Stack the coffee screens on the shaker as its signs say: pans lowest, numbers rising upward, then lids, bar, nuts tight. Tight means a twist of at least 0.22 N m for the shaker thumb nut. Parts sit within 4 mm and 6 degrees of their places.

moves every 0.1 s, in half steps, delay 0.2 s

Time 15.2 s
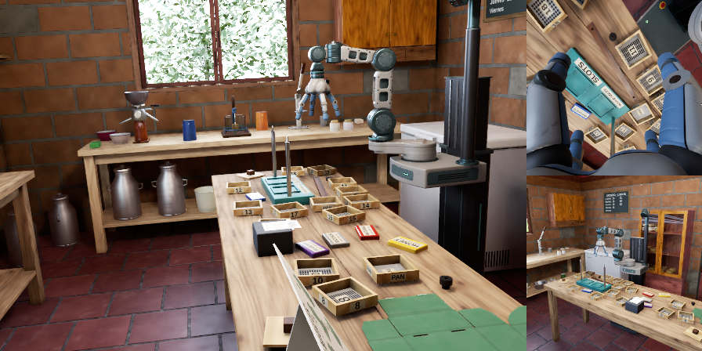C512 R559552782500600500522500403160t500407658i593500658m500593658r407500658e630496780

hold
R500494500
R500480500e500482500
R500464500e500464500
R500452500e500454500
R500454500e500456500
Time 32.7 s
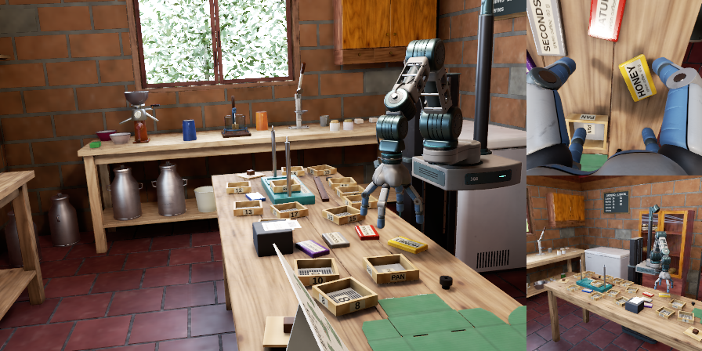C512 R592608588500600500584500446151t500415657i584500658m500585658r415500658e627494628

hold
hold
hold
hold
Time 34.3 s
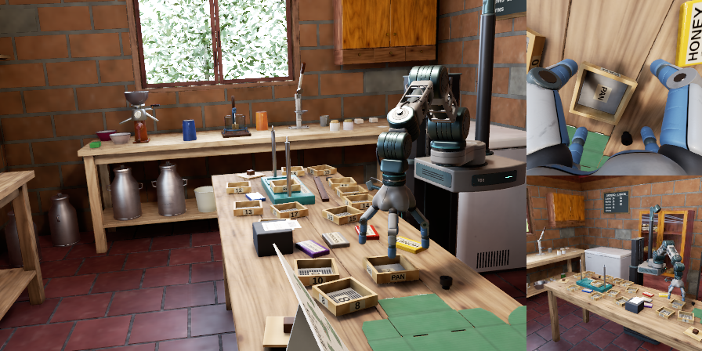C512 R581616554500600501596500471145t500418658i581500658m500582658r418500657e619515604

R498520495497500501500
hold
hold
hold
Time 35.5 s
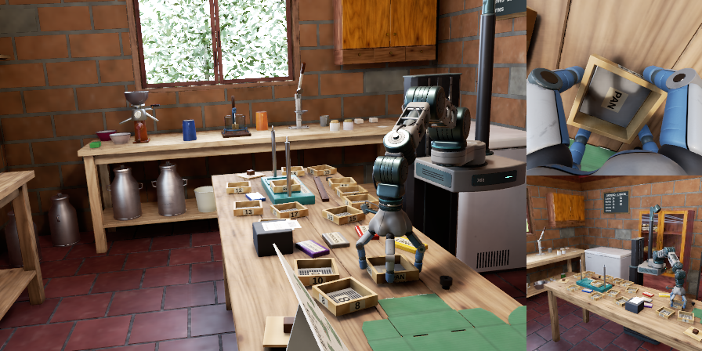C512 R578630549500600500597500475119t500432657i569500658m500569658r430500657e615528599

Rt500518500i473500499m500473499r527500499
R500500500
R500496500
R500492500
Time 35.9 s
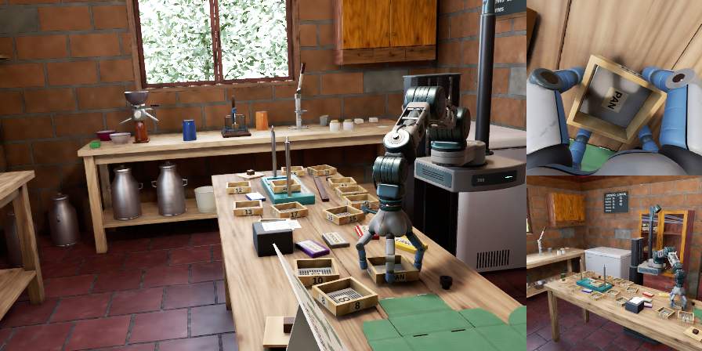C512 R578630549500600500597500475116t500433657i567500658m500568658r433500657e615528599

R500488500
R501476504500504500500
R501460511500510500500
R502448520500518500500
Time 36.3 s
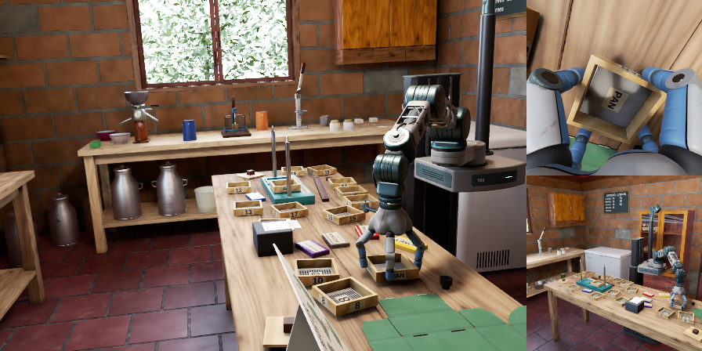C512 R578628549500600500597500475115t500433657i567500658m500568658r433500657e616527599

R502448530500528500500
R502454539500534500500
R501462540500536500500
R503470541501538498500
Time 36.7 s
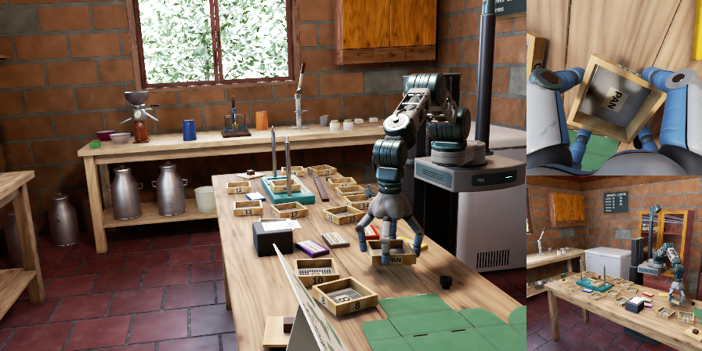C512 R578618554500600500592500460115t500433657i567500658m500568658r433500657e617518602

R503476541503538499500
R502478543502536501500
R502480543500536500500
R503482546500536500500
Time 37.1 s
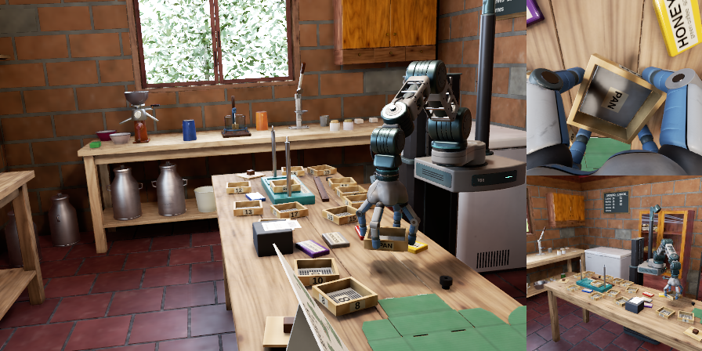C512 R579612562500600500578500437115t500433657i567500658m500568658r433500657e619510608

R502486545501536498500
R502486543501538498500
R502486545501538498500
R503488546500536500500
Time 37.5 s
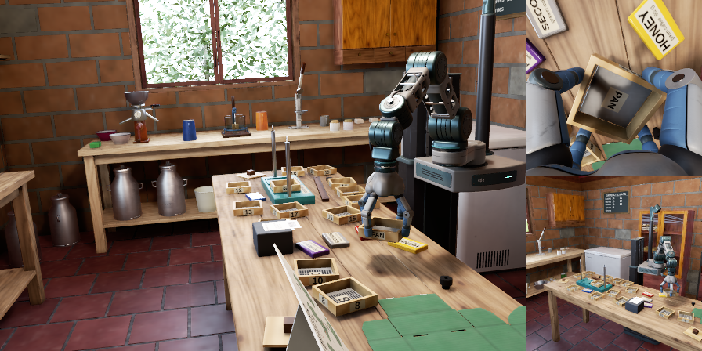C512 R580609572500600500558500419115t500433657i567500658m500568658r433500657e621503614

R503488546502536501500
R503488546502536501500
R502488545501536498500
R502488545501536498500
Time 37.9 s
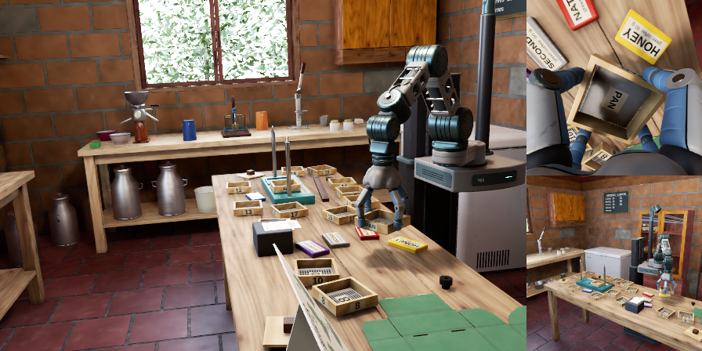C512 R581607581499600500534500406115t500433657i567500658m500568658r433500657e623499619

R502488545500536500500
R504490544500536500500
R503490546500538500500
R502490543502534501500
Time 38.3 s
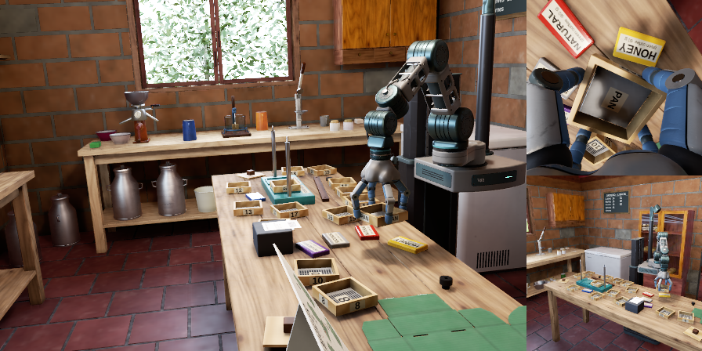C512 R581604590500600500508500400115t500433657i567500658m500568658r433500657e626495625

R502490537502530501500
R502492526501522498500
hold
Ri475501498r526501498
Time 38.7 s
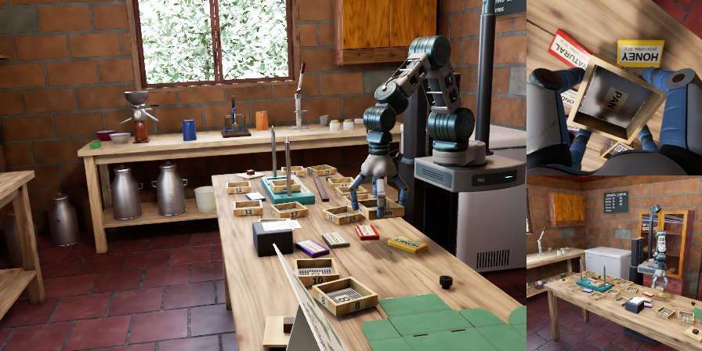C512 R582603599499600500484500401115t500433657i567500658m500568658r433500657e628492630

R500500500i475501498r526501498
Ri475501498r526501498
Ri475501498r526501498
Ri475501498r526501498 B495500496
Ri475501498r526501498 B485500488
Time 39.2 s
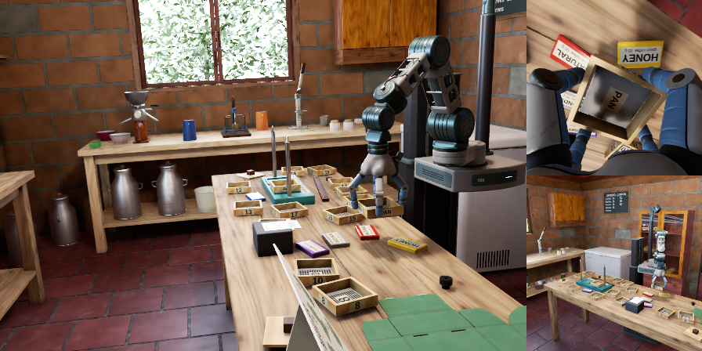C512 R582602600500600500482500402115t500433657i567500658m500568658r433500657e628492631

Ri475501498r526501498 B475500478
Ri475501498r526501498 B465501471
R499498502i475501498r526501498 B457501464
Ri475502498r526501498 B449502459
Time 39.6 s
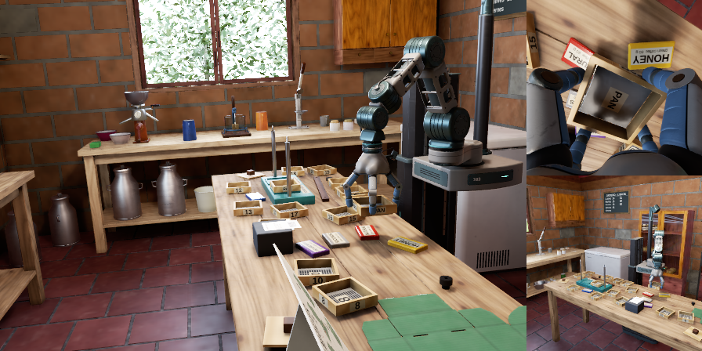C512 R577602608500600500479500402115t500433657i567500658m500568658r433500657e625492638

Ri475502498r526502498 B443502453
Ri475502498r526502498 B438503449
R499498502i475502498r526502498 B435503447
Ri475502498r526502498 B433503446
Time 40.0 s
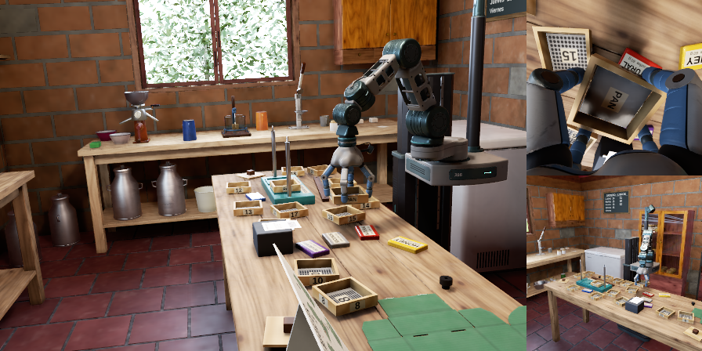C512 R564602643500600500467500406115t500433657i567500658m500568658r433500657e615492666

Ri475502498r526502498 B433503446
Ri475502498r526502498 B435503446
Ri475502498r526502498 B439503449
Ri475502498r526502498 B444503454
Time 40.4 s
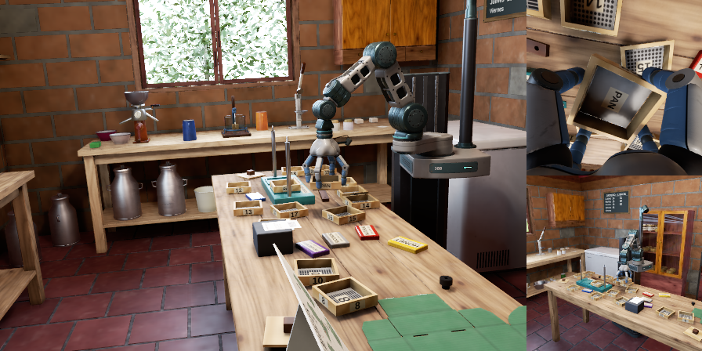C512 R552602691500600500452500412115t500433657i567500658m500568658r433500657e606492706

Ri475502498r526502498 B450502460
R501500498i475502498r526502498 B457502467
R501500496i475502498r526502498 B466501473
Ri475502498r526502498 B476501481
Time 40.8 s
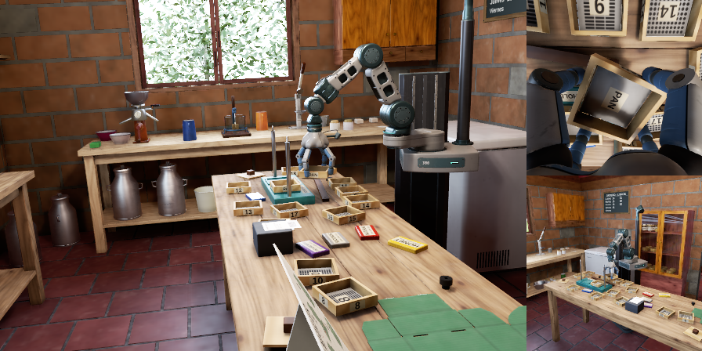C512 R549602734500600500439500420115t500433657i567500658m500568658r433500657e605492740

Ri475502498r526502498 B487501490
R499500496502500501500i475502498r526502498
R499500496i475502498r526502498
Ri475502498r526502498
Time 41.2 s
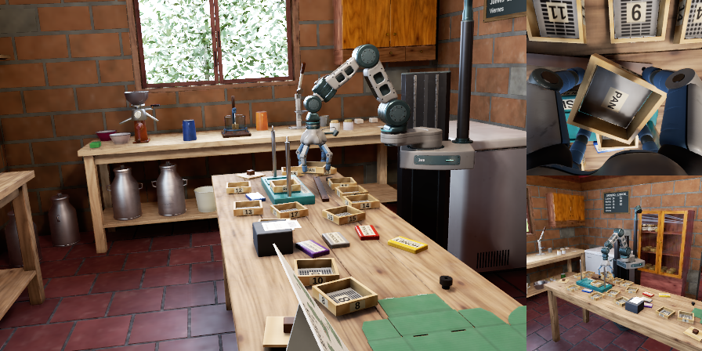C512 R550602753500600500435500424115t500433657i567500658m500568658r433500657e606492756

Ri475502498r526502498
Ri475502498r526502498
Ri475502498r526502498
Ri475502498r526502498
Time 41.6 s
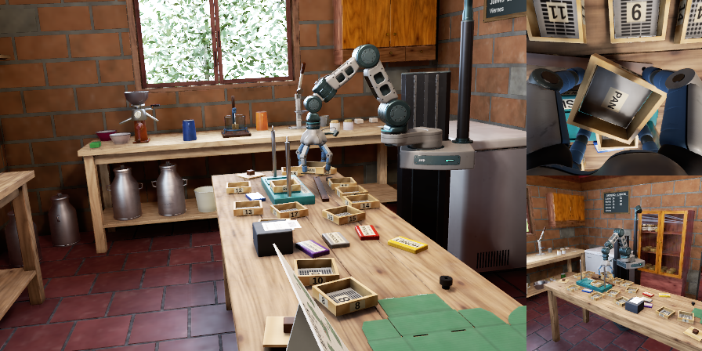C512 R550602752500600500435500424115t500433657i567500658m500568658r433500657e606492755

Ri475502498r526502498
Ri475502498r526502498
Ri475502498r526502498
Ri475502498r526502498 B500500500
R494500506500504500500i475502498r526502498
R487500513500510500500i475502498r526502498
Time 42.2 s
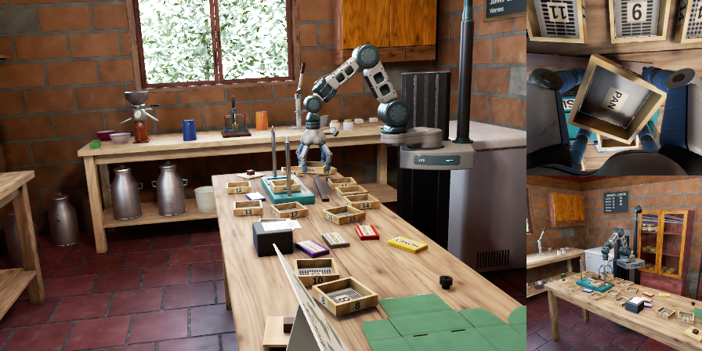C512 R550602752500600500435500424115t500433657i567500658m500568658r433500657e606492755

R475502525500522500500i475502498r526502498
R462504536500530500500i475503498r526502498
R454506543500536500500i475503498r526503498
R450506546500538500500i475503498r526503498
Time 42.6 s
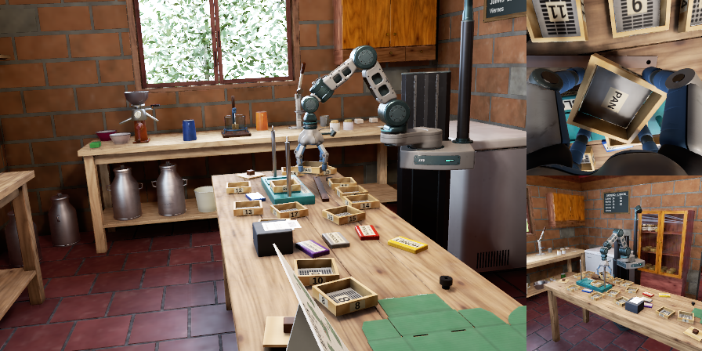C512 R546603756500600500427500432115t500433657i567500658m500568658r433500657e604493756

R448506548499540502500i475503498r526503498
R448506548499540502500i475503498r526503498
R450506548499540502500i475503498r526503498
R450506546500538500500i475503498r526503498
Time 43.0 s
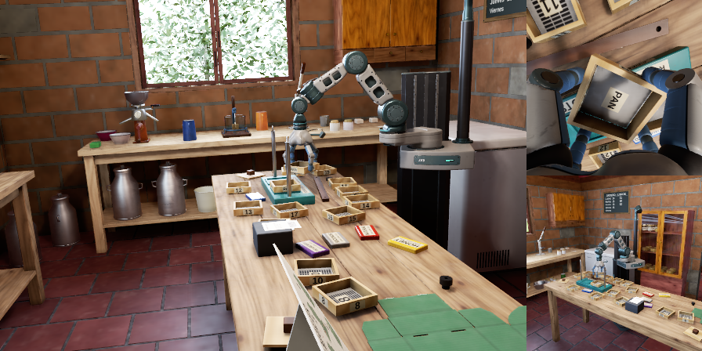C512 R536604766500600500411500455115t500433657i567500658m500568658r433500657e596497761

R450506548500538500500i475503498r526503498
R448508548499540502500i475503498r526503498
R448512548499540502500i475503498m499474498r526503498
R448514546499540502500i475503498m499474498r526503498
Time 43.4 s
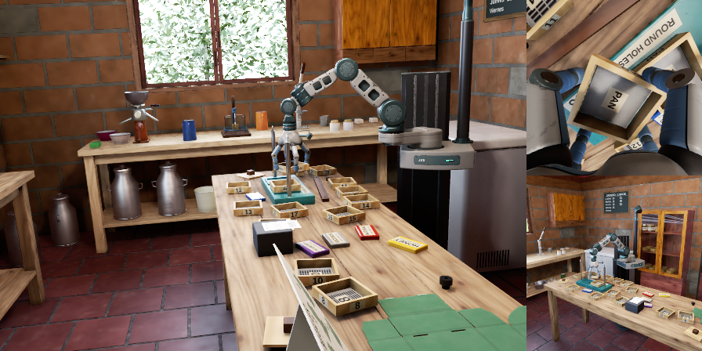C512 R525606776501600500402501482115t500433657i567500658m500568658r433500657e588504767

R452520543501538503500i475503498r526503498
R454528541502534501500i475503498r526503498
R467534529500524500500i475503498r526503498
R482536515499512502500i475503498r526503498
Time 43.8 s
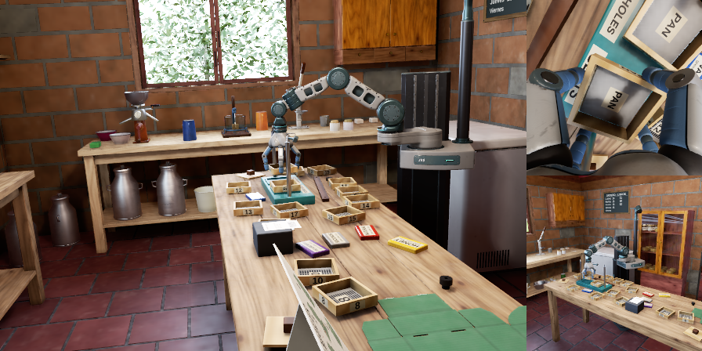C512 R515609786500600500401500510115t500433657i567500658m500568658r433500657e580513773

R495524502499504502500i475503498r526503498
R500508500i475503498m499474498r526503498
Ri475503498m499474498r526503498
Ri475503498m499474498r526503498
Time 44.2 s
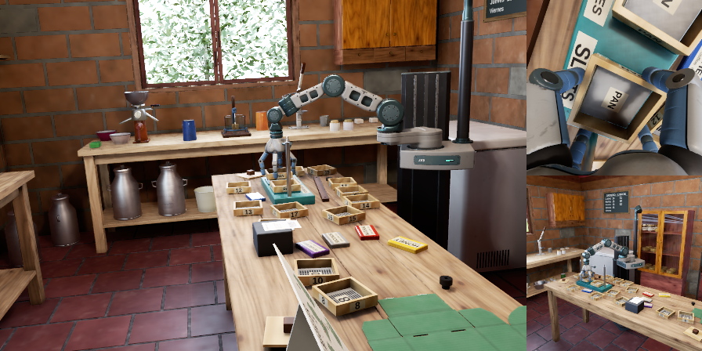C512 R512616789500600500402500519115t500433657i567500658m500568658r433500657e576520776

Ri475503498m499474498r526503498
Ri475503498m499474498r526503498
Ri475503498m499474498r526503498
R502504501i475503498m499474498r526503498
R503510499500502500500i475503498m499474498r526503498
R503514499i475503498m499474498r526503498
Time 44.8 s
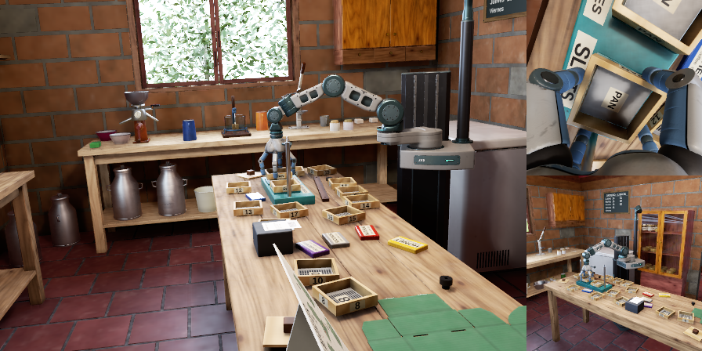C512 R511615789500600500402500519115t500433657i567500658m500568658r433500657e576520776

R501514498i475503498m499474498r526503498
R500512500i475503498m499474498r526503498
R500512500i475503498m499474498r526503498
Ri475503498m499474498r526503498
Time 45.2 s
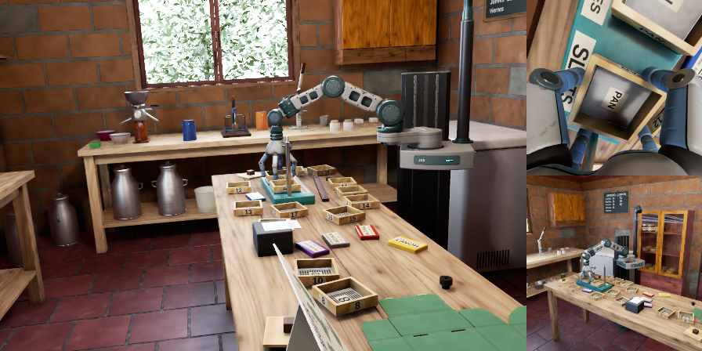C512 R512618789500600500402500520115t500433657i567500658m500568658r433500657e575521776

Ri475503498m499474498r526503498
Ri475504498m499474498r526504498
R500500500i475504498m499474498r526504498
Ri475504498m499474498r526504498
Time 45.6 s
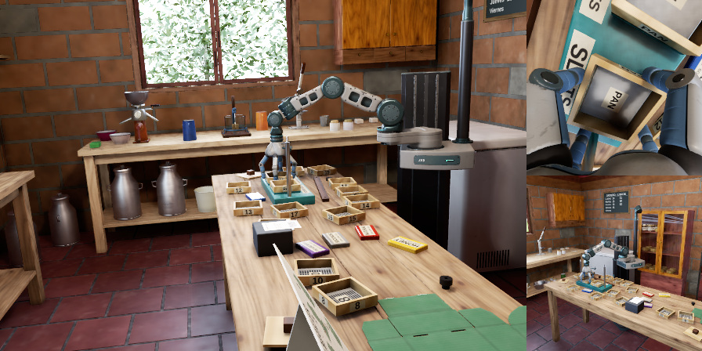C512 R512620789500600500402500520117t500432657i568500657m500569657r432500657e575522777

Rt500510500i485502500m499484500r516502500
Rt500502500i497500500m500497500r503500500
R500498500t500498500i502500500m500502500r498500500
Rt500496500i504500500m500504500r496500500
R500494500t500492500i508500500m500507500r493500500
R500488500t500485500i514500500m500514500r485500500
R500478500500502500500t500489500i511500500m500511500r489500500
R498464499500504500500t500494500i506500500m500506500
R492454499500512500500
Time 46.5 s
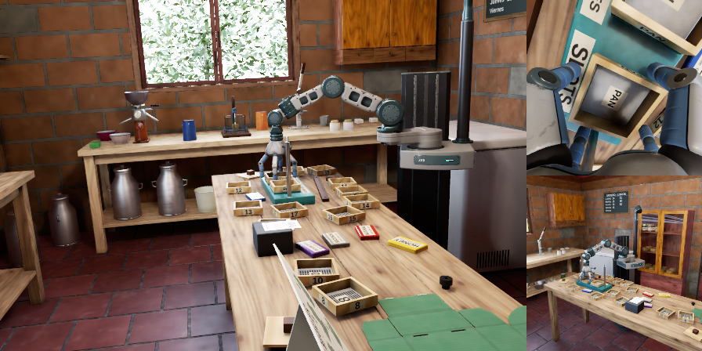C512 R512618789500600500402500520139t500421658i578500658m500578658r422500658e575522776

R484458499500524500500
R475470498500532500500
R471480499500536500500
R471486499500536500500
